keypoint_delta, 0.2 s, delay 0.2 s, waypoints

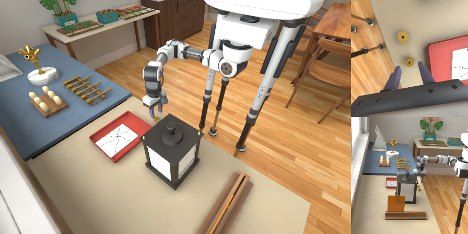R -100 603 624, 0 100 -1, -64 -1 -77, 45. Base. Camera 662, 0 71 70, 100 1 0

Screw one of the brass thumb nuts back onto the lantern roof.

R499504501500500501501501501 B500500500
